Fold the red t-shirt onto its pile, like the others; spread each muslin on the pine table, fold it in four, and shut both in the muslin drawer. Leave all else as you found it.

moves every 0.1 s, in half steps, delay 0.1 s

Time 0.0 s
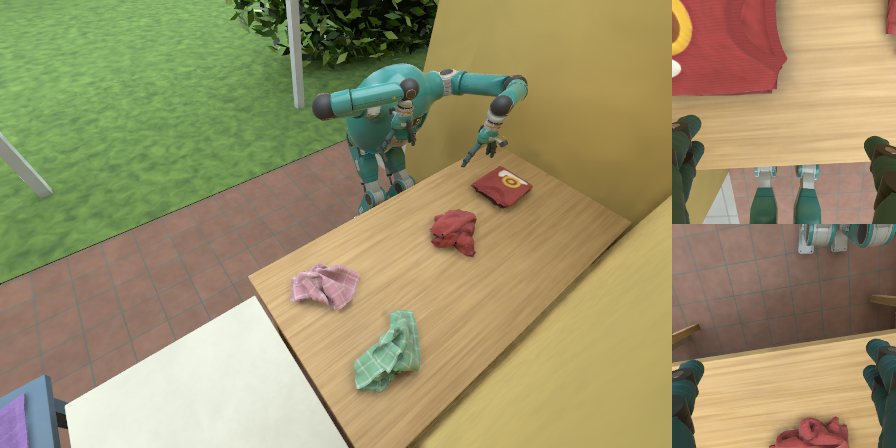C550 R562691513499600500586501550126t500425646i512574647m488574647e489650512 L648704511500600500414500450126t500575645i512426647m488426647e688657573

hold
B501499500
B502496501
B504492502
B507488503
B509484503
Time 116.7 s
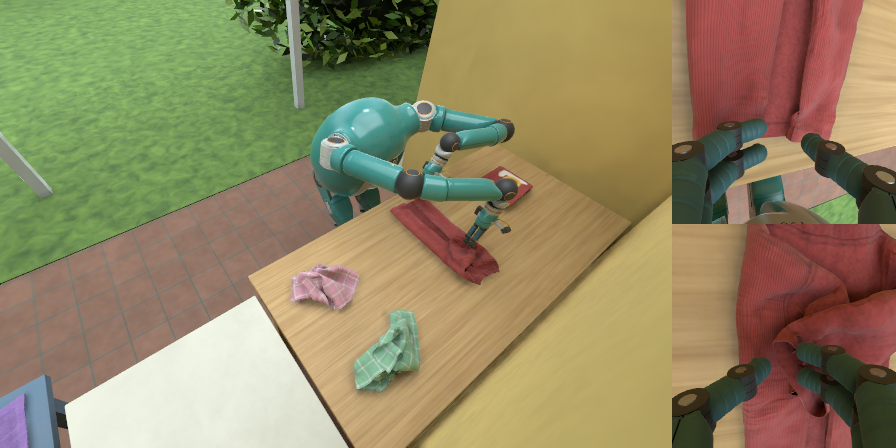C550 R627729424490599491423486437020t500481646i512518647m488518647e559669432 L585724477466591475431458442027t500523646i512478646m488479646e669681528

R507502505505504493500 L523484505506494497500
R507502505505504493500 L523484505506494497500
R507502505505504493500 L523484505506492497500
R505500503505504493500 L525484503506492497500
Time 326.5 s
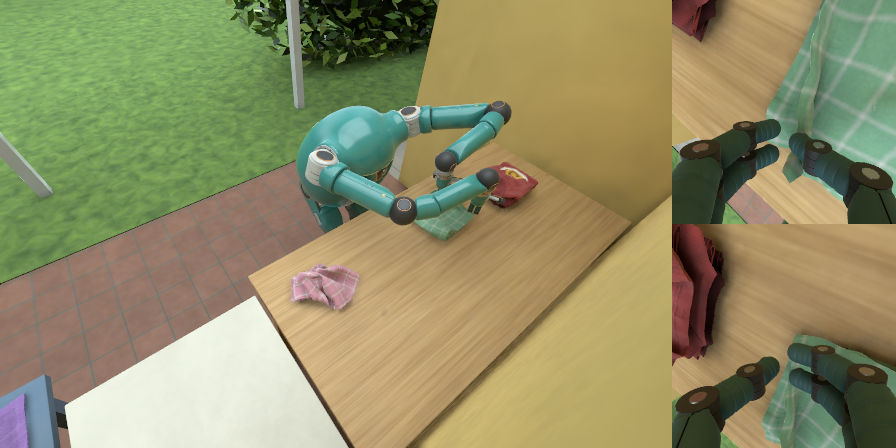C550 R639724464525590536458544421006t500488646i512511647m488511647e555687420 L613725486529590533459543420007t500513646i512489646m488489646e649655515

hold
L500500500
hold
hold
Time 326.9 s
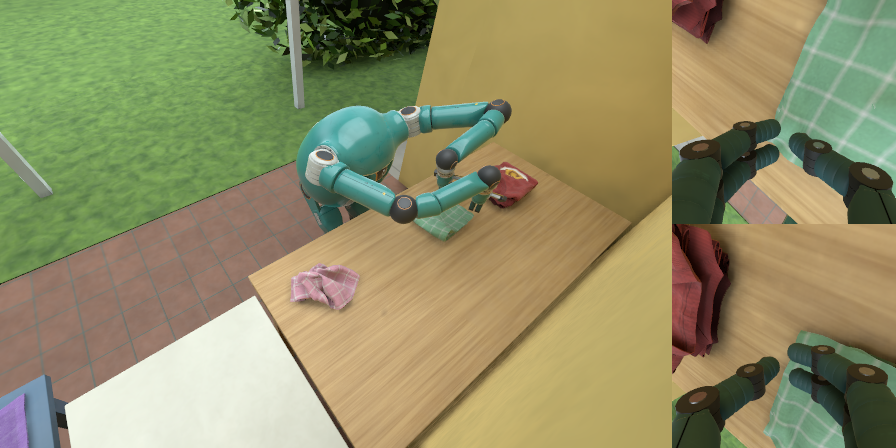C550 R639722464525590536458543421006t500488646i512511647m488511647e555685421 L613723486529590534459543420007t500513646i512489646m488489646e649654516

hold
hold
R500500500498500500500 L500500500498502502500t500501500i500499500m500499500
R498500500491502507500t500491500i500509500m500509500 L503500504491504509500t500509500i500490500m500490500e508496531
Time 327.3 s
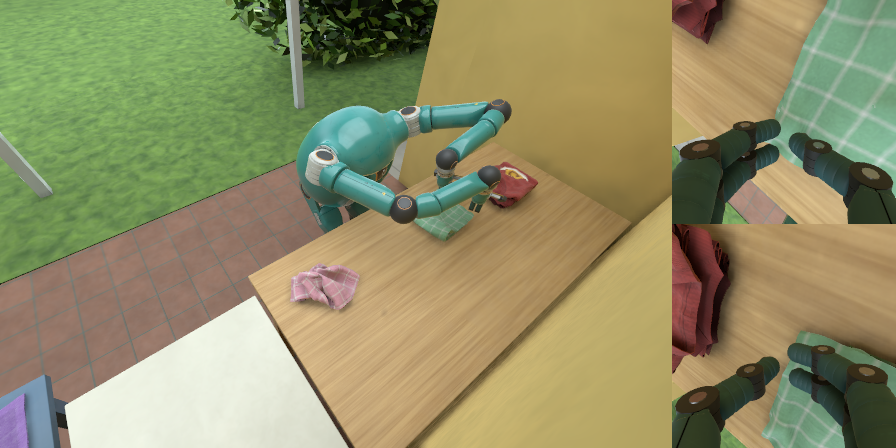C550 R639722464525590536458543421006t500488646i512511647m488511647e555685421 L613723486529590534459543420007t500513646i512489646m488489646e649654516

R496502501482506515500t500485500i500515500m500515500 L505502507484506516500t500516500i500484500m500484500
R494506503478506517500m500513500 L506506511480506519500
R494508501476506519500 L504510512479506521500
R494512501476508519500 L503512510479506521500
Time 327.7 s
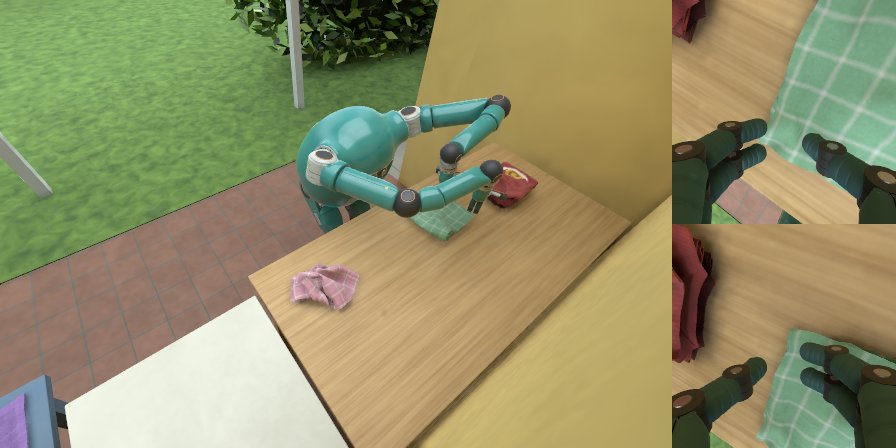C550 R638723464519595525452531418030t500475646i512523647m488523647e558681425 L614724487521595523452531418033t500526646i512476646m488476646e652655526

R496514503478508517500 L503512510479506521500
R496518503478506519500 L501514510479508521500
R497518505478506519500 L501516508480508519500
R497520505486506512500 L501518508488506514500
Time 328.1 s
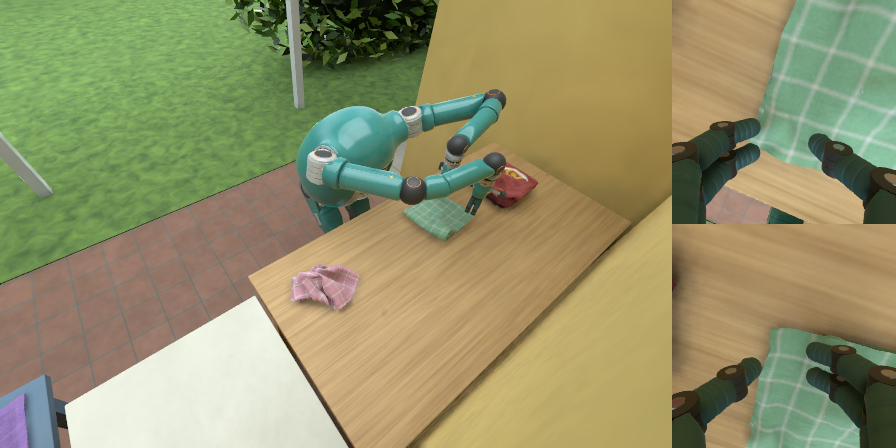C550 R637726464506600508445510417036t500473646i512526647m488526647e563677436 L614727489506600507445509417039t500529646i512473646m488473646e655658543

R496526503493504505500 L499520506495504507500
R498530498 L498524502498502502500
R500530500500502500500 L498528502
R500530500 L500530502
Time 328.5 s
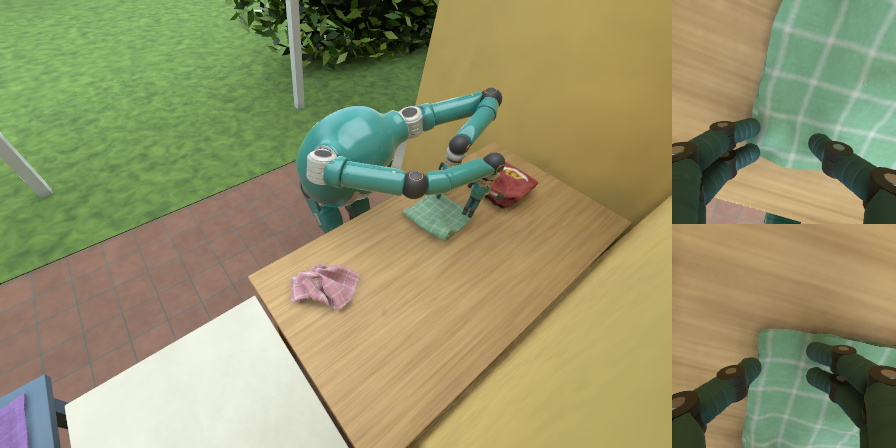C550 R636731464500600500442500418036t500473646i512526647m488526647e565678441 L613731490500600500442500419039t500529646i512473646m488473646e655661550

R500528500 L500528500
R500518500 L500518500
Le498492498
hold
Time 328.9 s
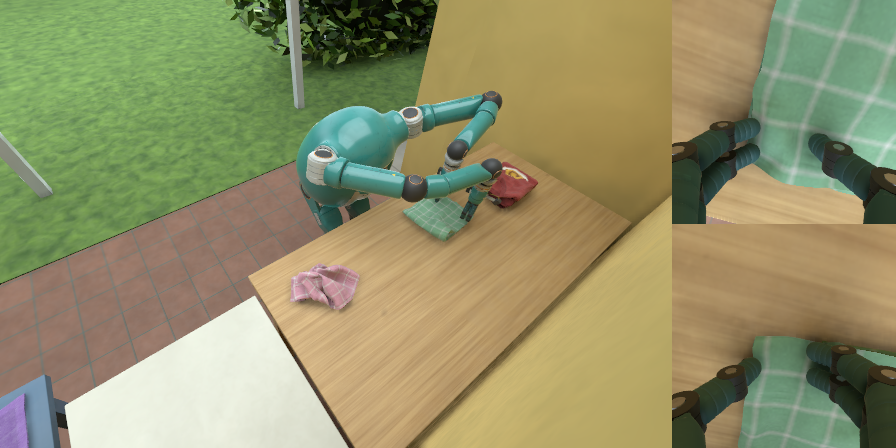C550 R636737464500600500442500419036t500473646i512526647m488526647e565681441 L613737490500600500442500419039t500529646i512473646m488473646e656663549

hold
hold
R500502500 L500502500
R500504500 L500504500
R500506500 L500504500
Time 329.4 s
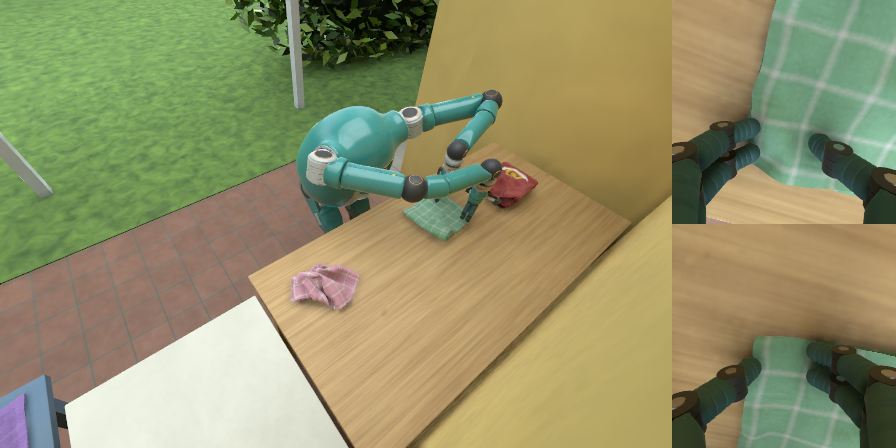C550 R636737464500600500442501419036t500473646i512526647m488526647e565681441 L613737490500600500442500419039t500529646i512473646m488473646e655662549

R500508500 L500506500
R500508500 L500506500
R500508500 L500506500
hold
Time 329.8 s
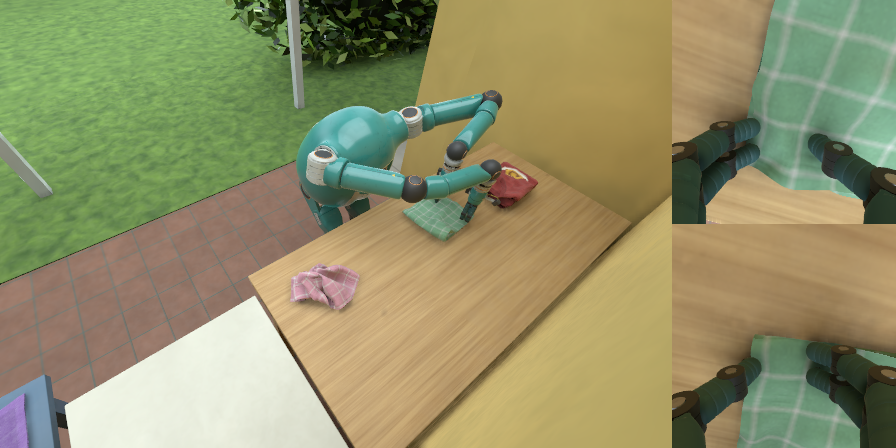C550 R636738464500600500442500419035t500473646i512526647m488525646e565682441 L613738490500600500442500419038t500528645i512473646m488473646e656662549

R500508500500500500500
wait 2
R502506502
Rm500502501
Lm500500501
R500506500
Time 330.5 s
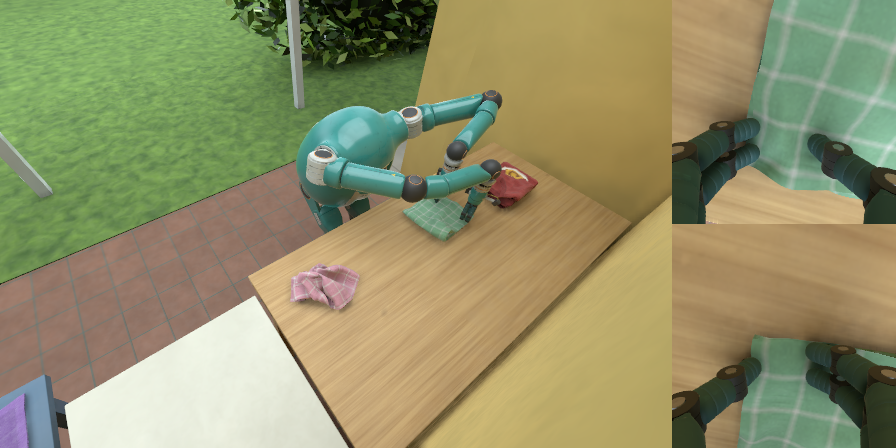C550 R636738464500600500442500419035t500473646i512525646m488525646e565682441 L613738490500600500442500419038t500528645i512473646m488473647e656662549

Li500500501
Rt500503500i500499501m500499501 Lt500498500i500502500m500503500
Rt500505500i500496501m500496501 Lt500496500i500505500m500505500
Rt500505500i500495500 Li500505500m500505500
Rt500505500i500494500m500495500 Lt500495500i500505500m500505500
Rt500505500i500494500m500495500 Li500505500m500505500
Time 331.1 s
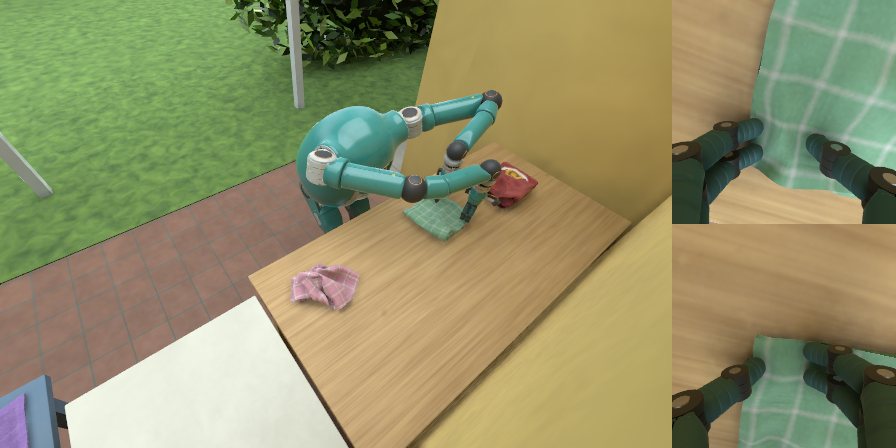C550 R636738464500600500442500419028t500477646i512523647m488523647e565682441 L613738490500600500442500419033t500526645i512476647m488476647e656662549

Rt500505500i500495500m500495500 Lt500496500i500505500m500505500
Rt500506500i500494500m500495500 Lt500496500i500505500m500505500
Rt500506500i500495500m500495500 Lt500496500i500505500m500505500
Rt500506500i500495500m500495500 Lt500496500i500505500m500505500
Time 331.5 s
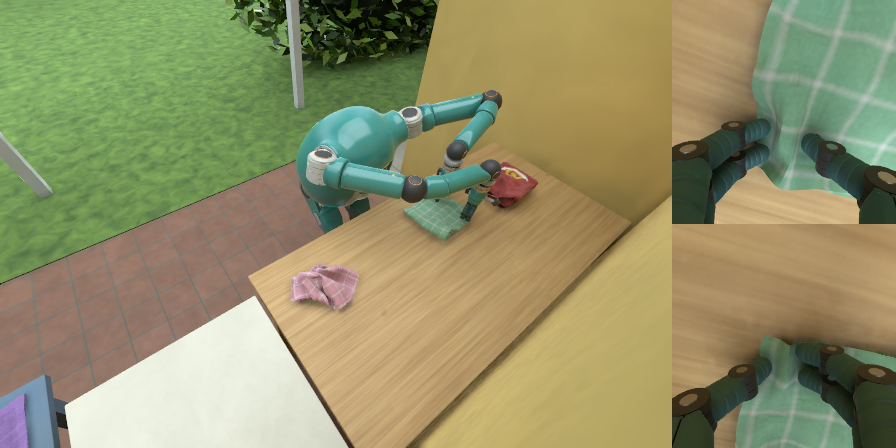C550 R636738464500600500442500419018t500482646i512517647m488518647e565682441 L613738490500600500442500419024t500522645i512482647m488481647e656662549

Rt500506500i500495500m500495500 Lt500496500i500505500m500505500
Rt500506500i500494500m500495500 Lt500496500i500505500m500505500
Rt500506500i500494500m500495500 Lt500496500i500505500m500505500
Rt500506500i500494500m500495500 Lt500496500i500505500m500505500
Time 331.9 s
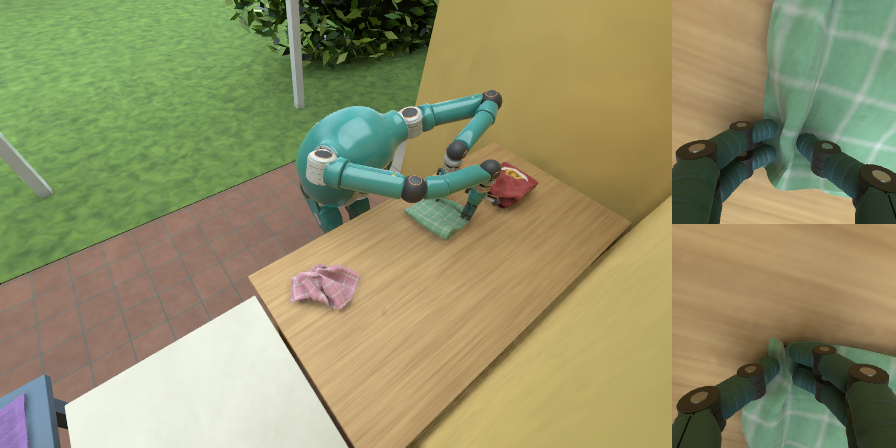C550 R636738464500600500442500419006t500489646i512511647m488513647e565682440 L613738490500600500442500419014t500518645i512487647m488487647e656662549

Rt500506500i500494500m500495500 Lt500496500i500505500m500505500
Rt500501499i500493499m500494499 Lt500501500i500505500m500506500
Ri500492499m500494500 Lt500501500i500506500m500506500
Ri500497499m500494500 Li500507499m500507499
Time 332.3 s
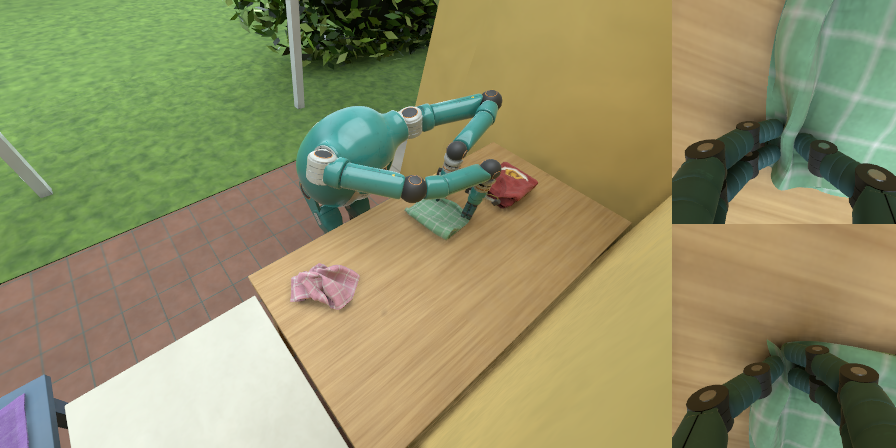C550 R636738464501600500442501419000t500492647i512507648m488509647e565682440 L613737490500600500442500419009t500517646i512491647m488491647e656662549

Rt500502499m500494500 Li500507499m500507499
Rm500493499 Lt500498500i500503499m500503499
Rt500509496i500493497m500494497 Lt500490497i500509496m500508496
Rt500516492i500487494m500490494 Lt500483493i500514493m500513493
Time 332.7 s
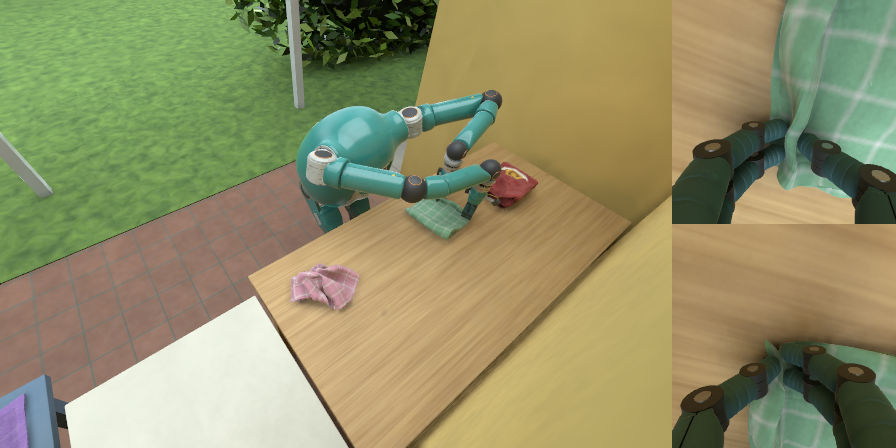C550 R636738464500600500442500419000t500489647i512506648m488505648e565682440 L613737490500600500442500419008t500519646i512494648m488494648e656662549

Rt500522488i500482491m500485491 Lt500480491i500515492m500516492
Rt500521489m500485493 Lt500483492
Ri500484492 Lm500512494
hold
hold
Rm500486493
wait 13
R497486496502500498500 L498486498502502500500
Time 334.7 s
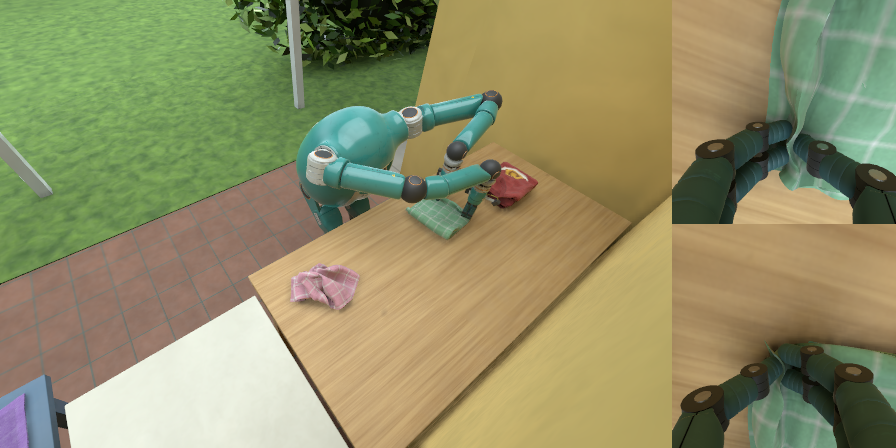C550 R636738464500600500442500419000t500491646i512503647m488504646e565682440 L613738490500600500442500419000t500515644i512498646m488499645e656662549

R493468493503500495500 L493466495504502497500
R490456489505500495500 L488458489505500495500
R489456491505500495500 L486460488505500495500i500512494
R486460490505500495500 L484460488503500495500
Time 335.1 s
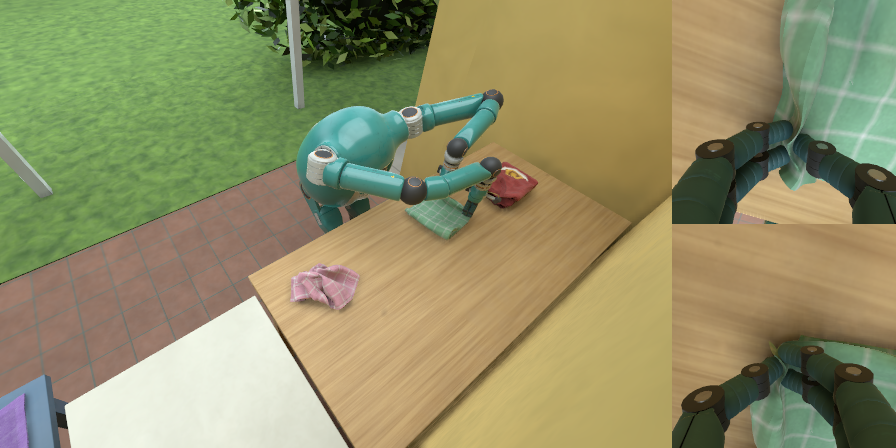C550 R635734463502600502442503419000t500491645i512503647m488504646e563680436 L612733489501600501441502419000t500514644i512499645m488499645e655660546

R484462488505500495500 L482462486503500494500
R482464484505500495500 L479464483503500494500
R477466481 L477466481505500495500
R475468479504500497500 L475468479505500495500e487472453
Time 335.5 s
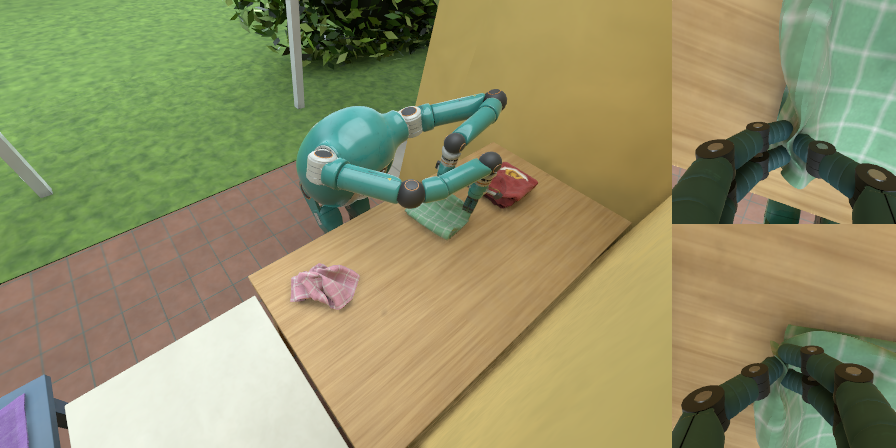C550 R632724461507600506442509419000t500491645i512503647m488504646e559676428 L608724486506600504441507419000t500514644i512499645m488499645e654656538

R475468479505500495500 L473468478503500495500
R473472478505500495500 L471472478503500495500
R473474478506500497500 L470474476503500495500
R473476478504500497500 L470476476
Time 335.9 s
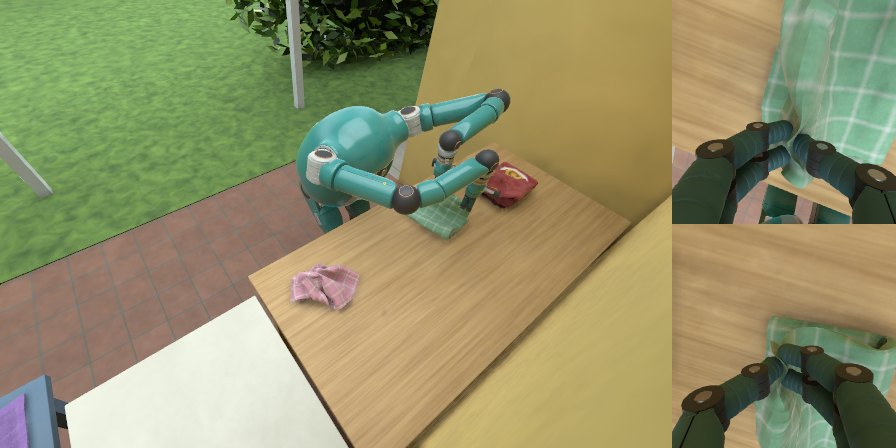C550 R626717456510599510442514419000t500491645i512503647m488504646e554674420 L603717481510599508442512420000t500514644i512499645m488499645e651651527

R472476476 L470476476502500498500
R470478476502500500500 L471480478502500498500
R470480476502500500500 L468480476
R468482476502500498500 L466482474502500498500
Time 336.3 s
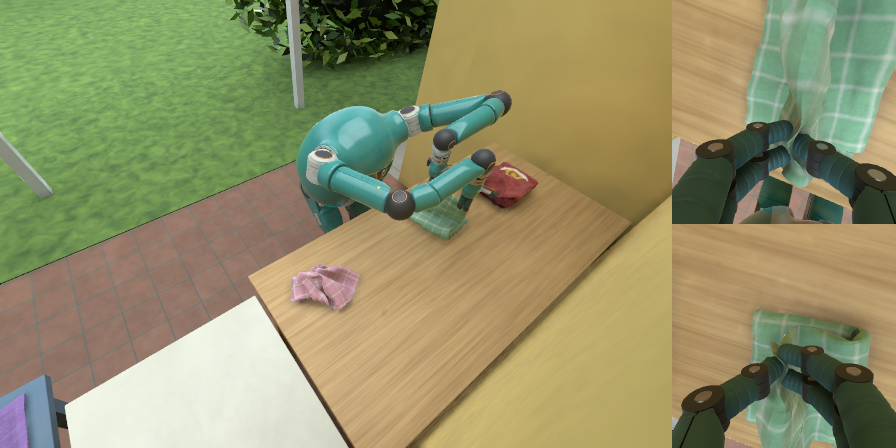C550 R620712451511599512443516420000t500491645i512503647m488504646e548673413 L597712476512599509442514420000t500514644i512499645m488499645e647647517

R468484474502500498500 L466484474e470480458
R466486472502500500500 L466486472502500498500
R468488474502500500500 L468488474
R480492485 L480492485
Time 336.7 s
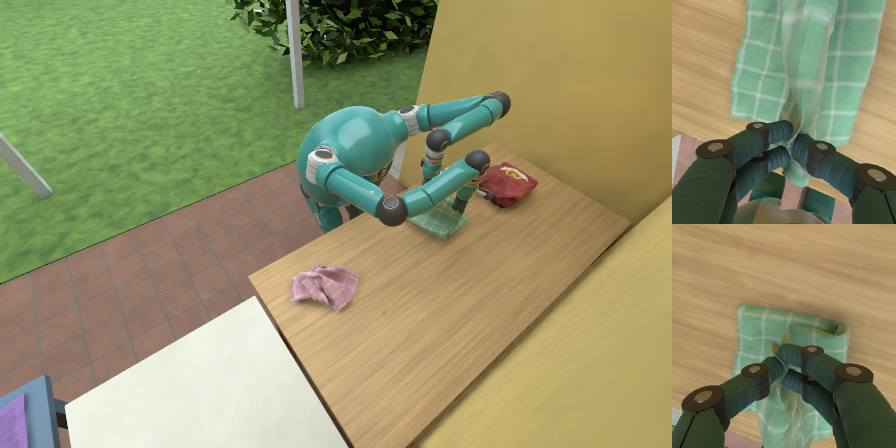C550 R613708445513598513443518420000t500491645i512503647m488504646e542673406 L589708470513599511442516420000t500514644i512499645m488499645e641643508

hold
hold
L500502500
hold
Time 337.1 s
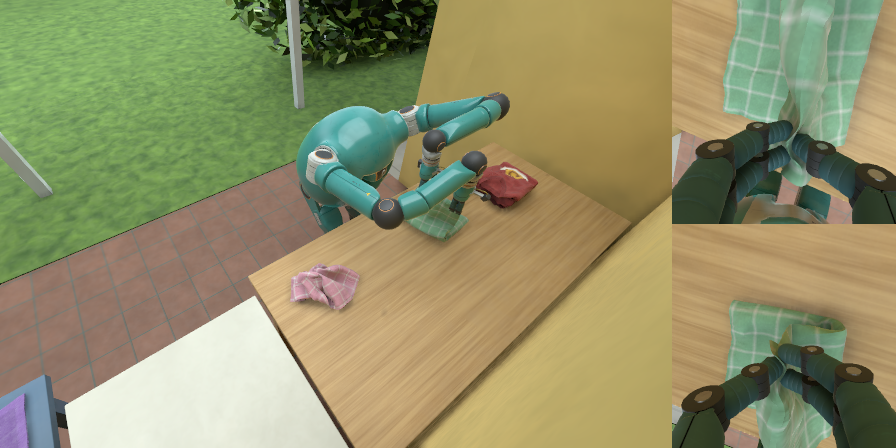C550 R611707443513598513443518420000t500491645i512503647m488504646e539673404 L587707468513599511442516420000t500514644i512499645m488499645e639643505

hold
R497498496 L500500500
R482490484 L493496493
R468482474 L484492486
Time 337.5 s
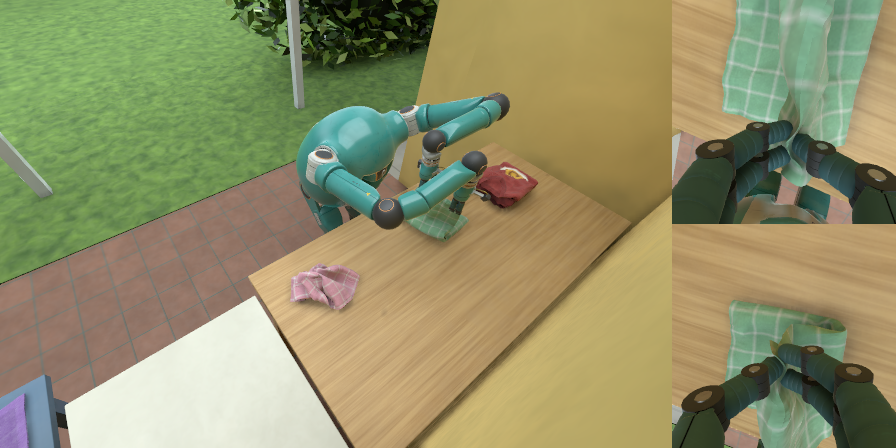C550 R610707443513598513443518420000t500491645i512503647m488504646e539673404 L587707468513599511442516420000t500514644i512499645m488499645e639643505

R466482472 L484494486500500498500
R475488481502500500500 L491498491
R493498495 L500502498
R507506505 L506506503
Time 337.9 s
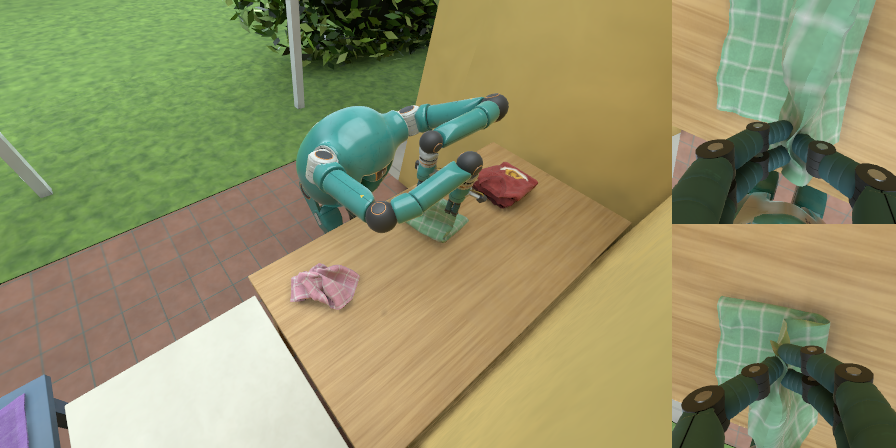C550 R604704438513598514443519420000t500491645i512503647m488504646e533672400 L584706465514598511442517420000t500514644i512499645m488499645e636642502

R518514514 L512512511
R525520521 L516518516
R530526526 L521524519
R534530528 L525526521
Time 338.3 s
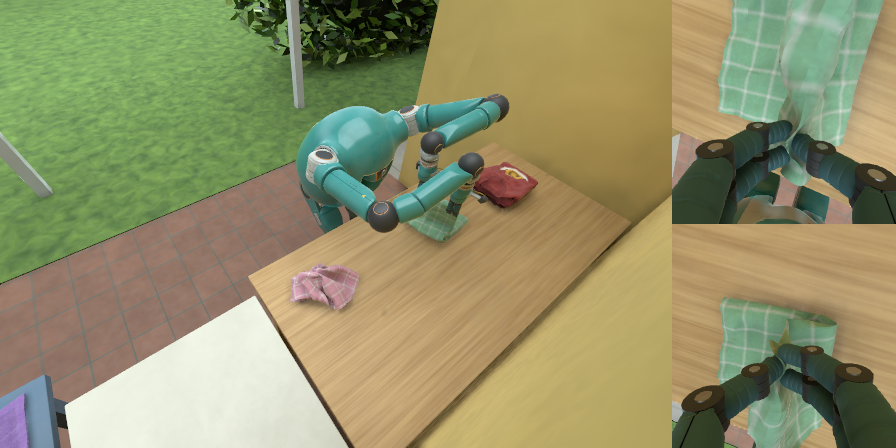C550 R607706440513598514443519420000t500491645i512503647m488504646e536673401 L586708466514598510442517420000t500514644i512499645m488499645e638643504

R534532530 L525528523
R534534530 L525532523
R532532528 L523530521e517510524
R528532524 L521530519
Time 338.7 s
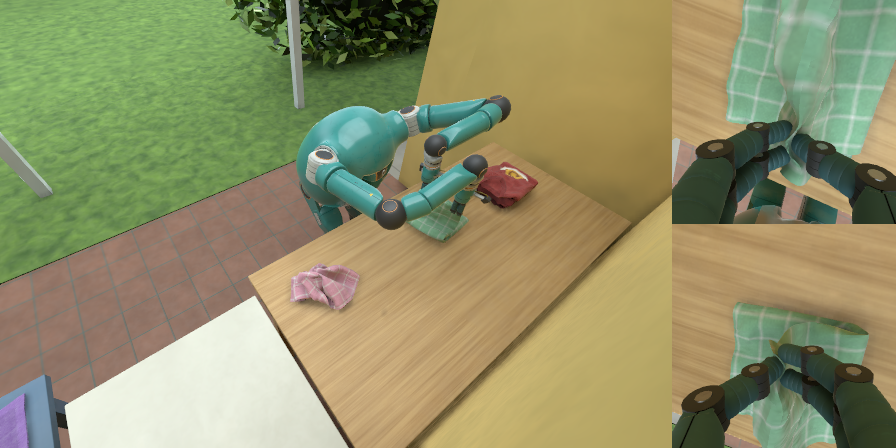C550 R615713447513598514443519420000t500491645i512503647m488504646e543676406 L591715472514598510442517420000t500514644i512499645m488499645e643647508

R523532521500500498500 L519528518
R521532519500498498500 L516530516500498500500
R519534518 L518530514
R519536518500498500500 L516532516500498500500
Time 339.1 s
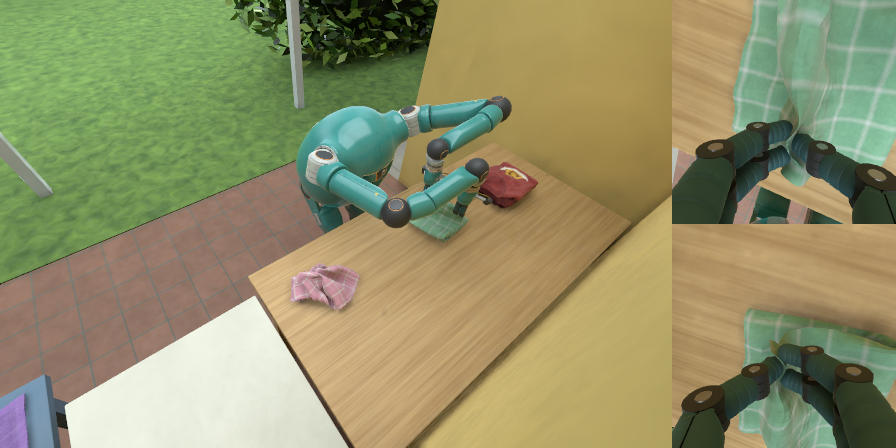C550 R620720452513598514443519420000t500491645i512503647m488504646e547679411 L595721476514598510443517420000t500514644i512499645m488499645e646650513

R516536516 L516534516500496500500
R515538518500498498500 L516534514
R514540516500498498500 L514536514500498498500
R514538514 L514534514498498498500
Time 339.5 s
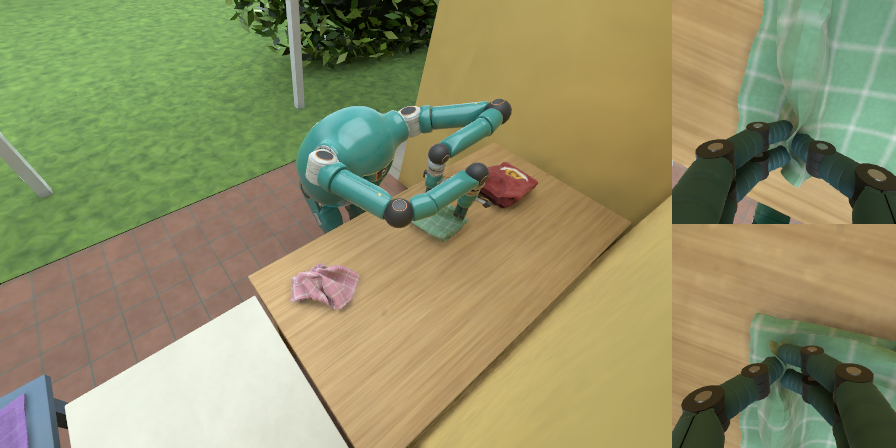C550 R623728456513598514445519419000t500491645i512503647m488504646e550683414 L599728479514598511444517419000t500514644i512499645m488499645e649654516

R507522509500498500500 L509522509
hold
R500500498
hold
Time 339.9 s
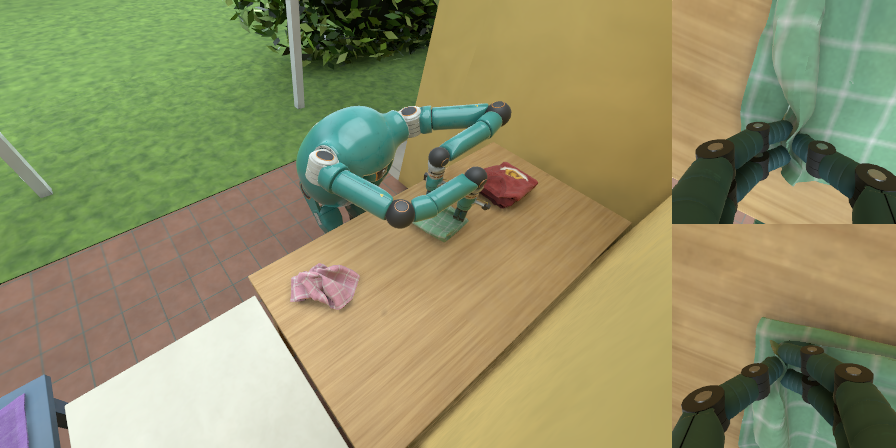C550 R625733458513598514446519418000t500491645i512503647m488504646e551685416 L601733481514598510445516418000t500514644i512499645m488499645e651657518

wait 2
Rt500517491i500487493m500489494 Lt500486494i500509495m500508495
Rt500505496i500500498m500501498 Lt500495498i500497499m500496499
Rt500490499i500514500m500514500 Lt500505501i500484501m500483501
Rt500485501i500519501m500518501 Lt500510502i500479502m500479502
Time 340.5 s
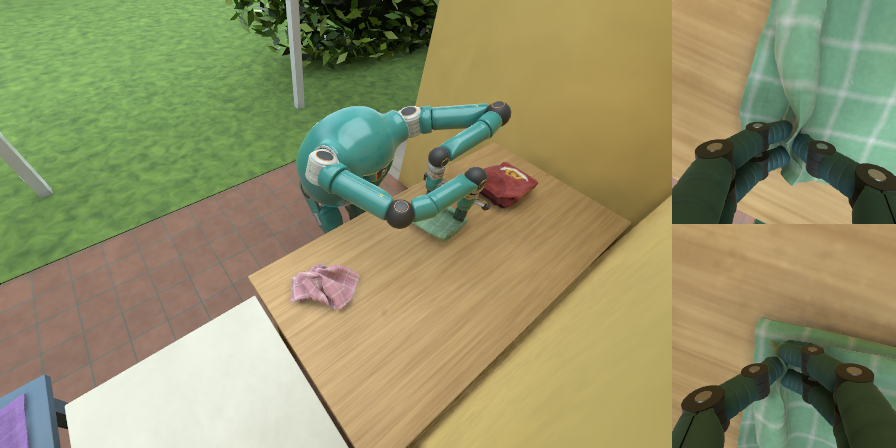C550 R625733458513598514446519418000t500491645i512504646m488504646e551685415 L601733481514598510445516418000t500514644i512498645m488498645e651657517

Rt500484502i500518501m500517502 Lt500512502i500482502m500481502
Rt500492501i500509500m500509501 Lt500506501i500490501m500491501
Li500497500
hold
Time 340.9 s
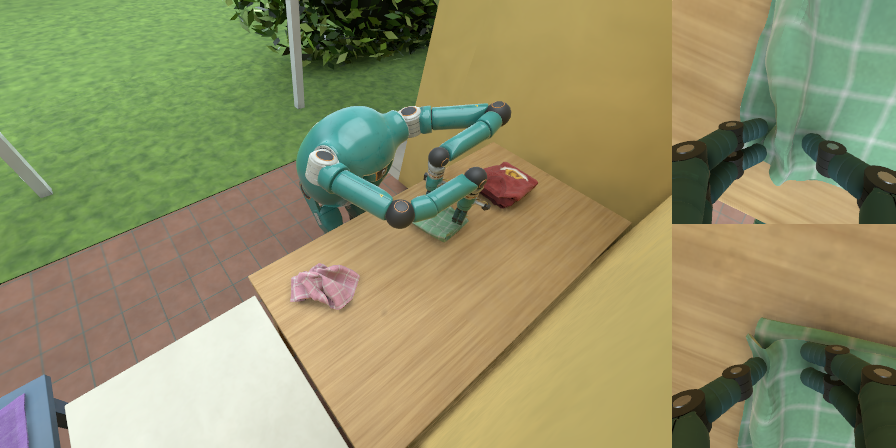C550 R625733458513598514446519418028t500476646i512522647m488522647e551685415 L601733481514598510445516418029t500524646i512478647m488478647e651657517

hold
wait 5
R500482502 L500482502
R503464504 L502466502e496476515
R502456502 L502458502e494474515
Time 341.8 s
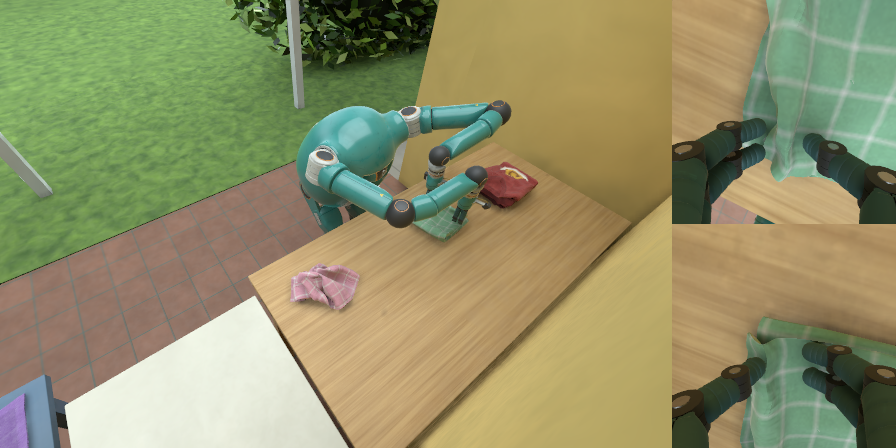C550 R625731458514598514446519418029t500476646i512522646m488523647e551685416 L601731481514598510445516418030t500524646i512478647m488477647e651657518

R500460500 L500460500e493476511
R499460494 L499460496
R496462488 L499462494
R494460485 L499462492
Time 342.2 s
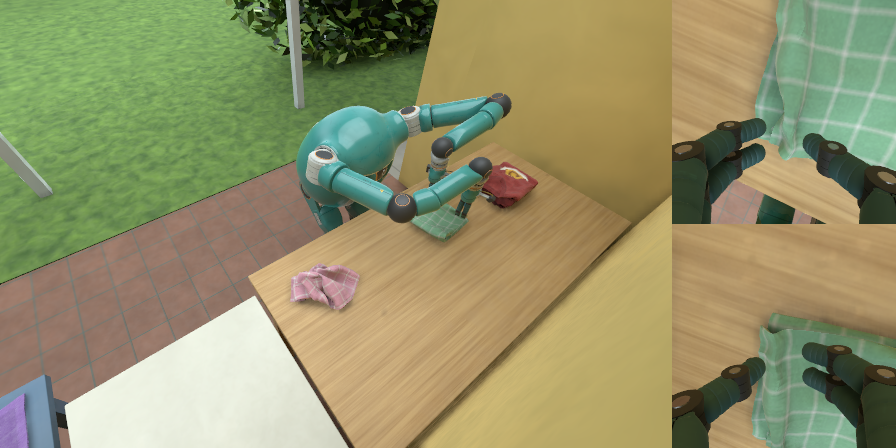C550 R625723458514598514446519418029t500476646i512522646m488523647e552680416 L601723481514598510445516418030t500524646i512478647m488477647e650651521

R493462481 L499462490
R493464477 L498464486
R492466475 L498466486
R494480483 L499480490
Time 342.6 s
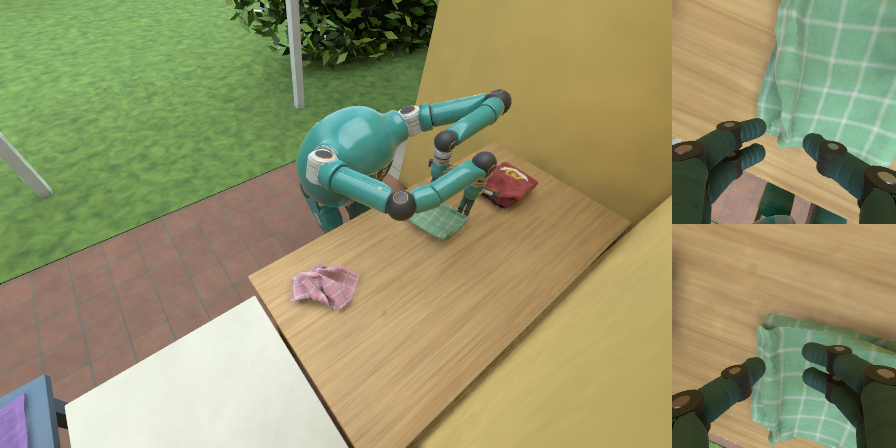C550 R624714453514598514446519418029t500476646i512522646m488523647e550675415 L601714478514598510445516418030t500524646i512478647m488477647e648648521

hold
L500500500
hold
hold
B498498500
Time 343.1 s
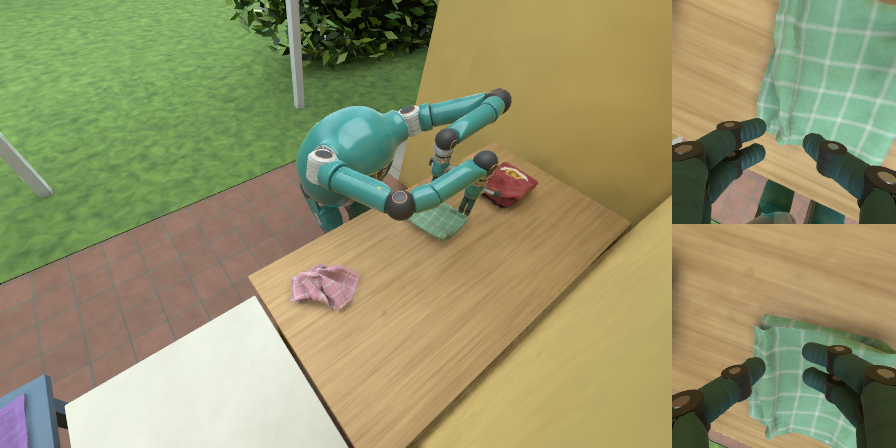C550 R623712451513598514446519418029t500476646i512522646m488523647e549674414 L601712478514598510445516418030t500524646i512478647m488477647e648647521

B495494500
B491490500
B487486500
B484482499
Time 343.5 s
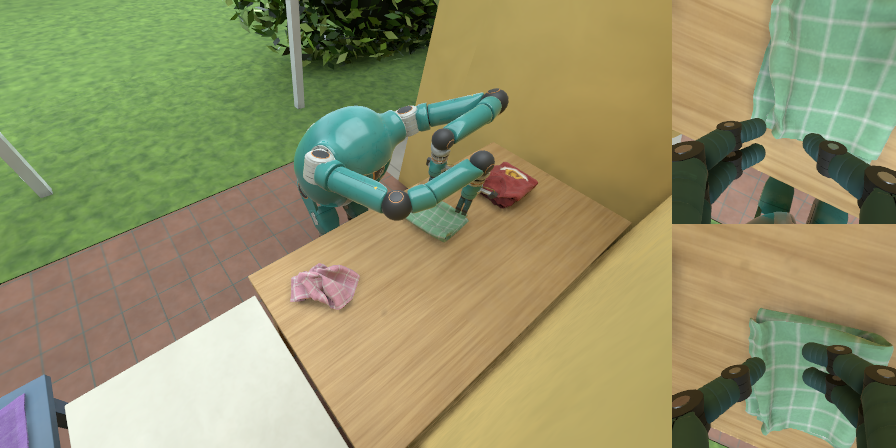C550 R620712451513598514446519418029t500476646i512523646m488523647e546674414 L597712478514598510445516418030t500524646i512478647m488477647e645647521

B481478499
B478475500
B475472500
B472470499
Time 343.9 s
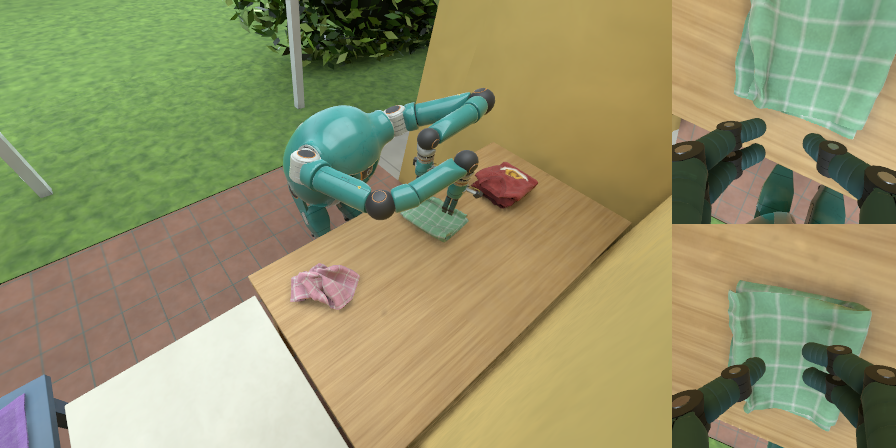C550 R606712451513598514446519418029t500476646i512522646m488523647e534674414 L584712478514598510445516418030t500524646i512478647m488477647e633647521

B471468499
B469465499
B467463500
B466462500
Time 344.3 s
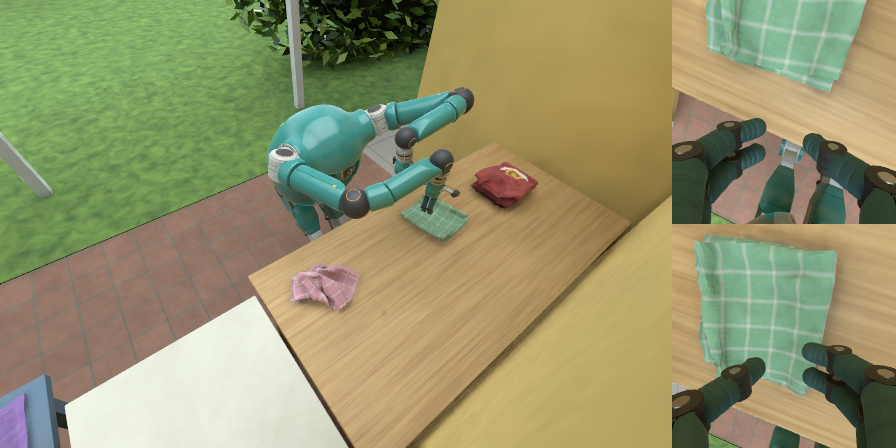C550 R587712452513598514445519419029t500476646i512523646m488523647e515674415 L564712479514598510445516418030t500524646i512478647m488477647e614647521

B466462499
B466462499
B466462499
B466463499
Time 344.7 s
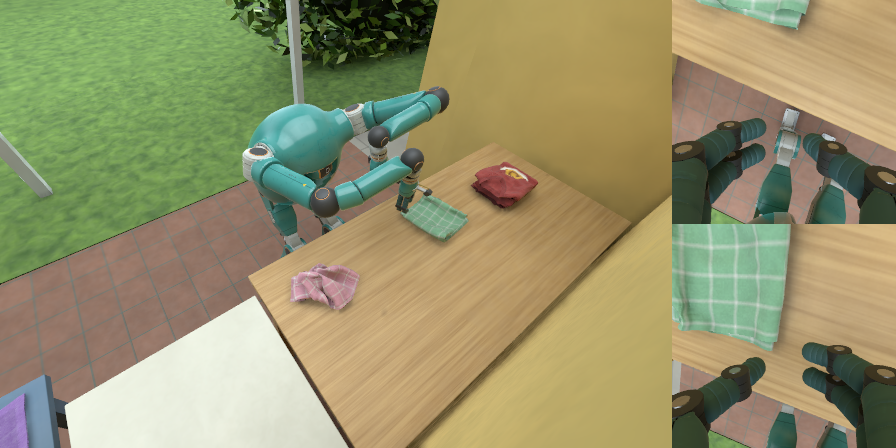C550 R564712453513598514445519419029t500476646i512522646m488523647e493674416 L541712479514598510445516418030t500524646i512478647m488477647e591647522

B467464499
B468465500
R502500500 B470466500
B472469499
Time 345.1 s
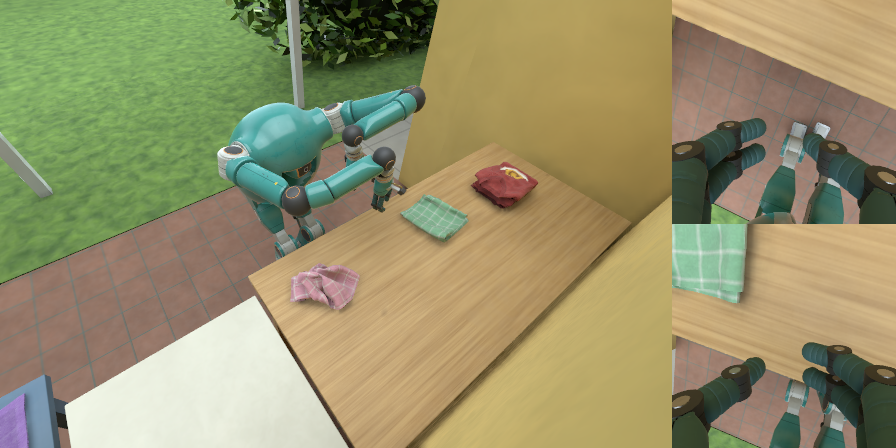C550 R543712453514598514445519419029t500476646i512522646m488523647e471674417 L520712480514598510445516418030t500524646i512478647m488477647e570647523

B475472499
B477475500
B480478500
B484482499
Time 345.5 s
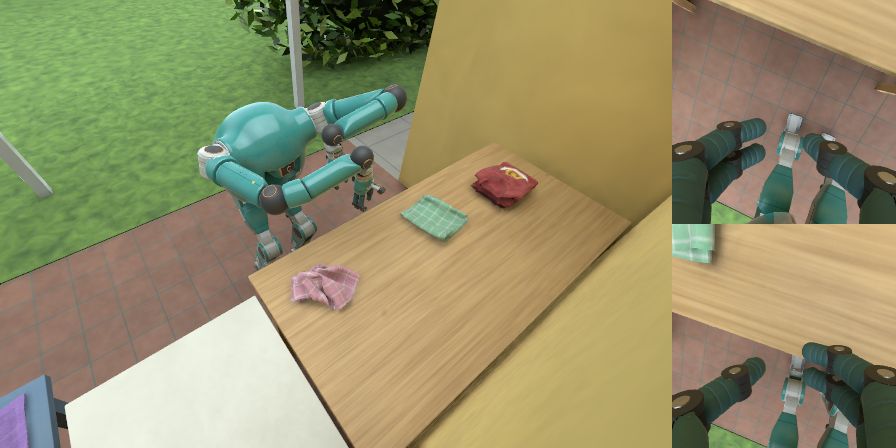C550 R527712454514598514445519419029t500476646i512523646m488523647e454674417 L504712481514598510445516418030t500524646i512478647m488477647e553647523

B487485499
B490489500
B494493500
hold
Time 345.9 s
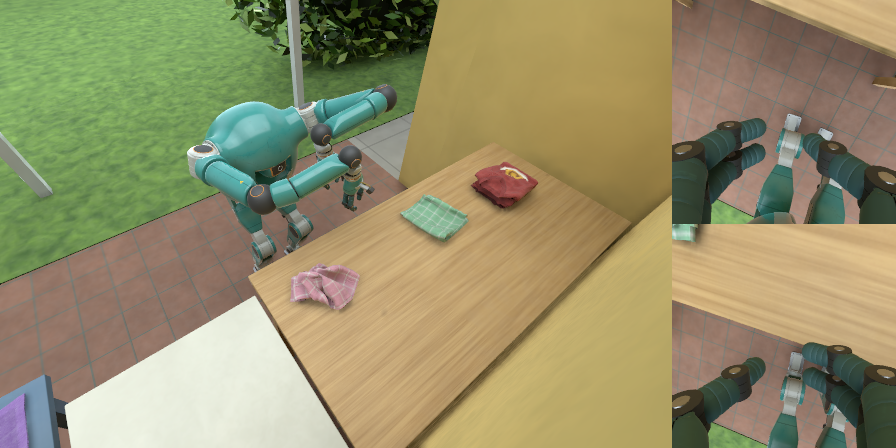C550 R519712454514598514445519419029t500476646i512523646m488523647e445674418 L496712481515598510445516418030t500524646i512478647m488477647e544647523

hold
hold
hold
hold
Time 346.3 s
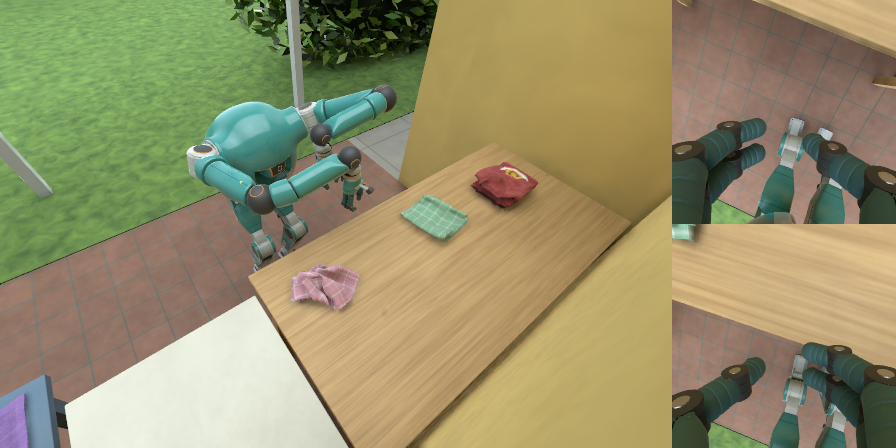C550 R519712454514598514445519419029t500476646i512522646m488523647e444674418 L496712481514598510444516418030t500524646i512478647m488477647e543647523

hold
hold
R477490477490492497500t500503500i500497500m500497500 L516494496492490503500t500504500i500496500m500496500
R453482454477486493500t500505499m500496499 L531488492485480506500
R446480445473482492500t500503500m500497500 L535486487483476508500
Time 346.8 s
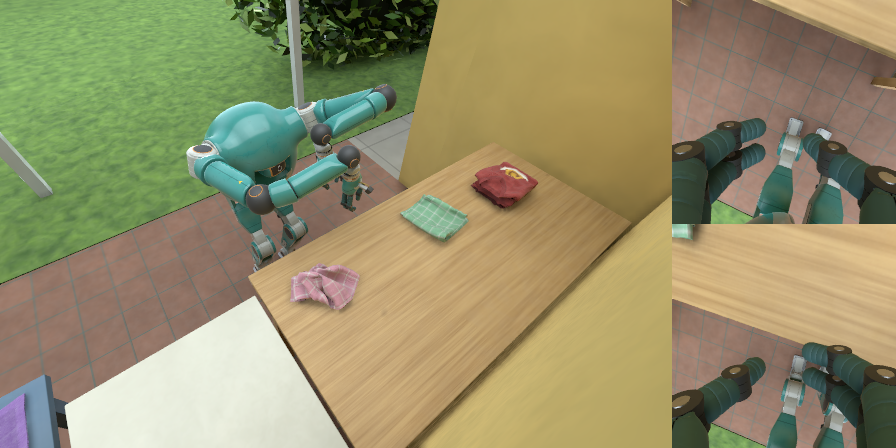C550 R518712454514598513445519418029t500476646i512522646m488523647e442673416 L496712481514599509445516418030t500524646i512478647m488477647e544647525

R448482449473482494500t500506498i500495499m500495499 L532486485483476508500
R450484448475482495500t500500501i500499500m500499500 L532486483481476507500
R450486448475482493500t500499500 L530486484481478507500
R450490448473484494500 L528488482483478506500
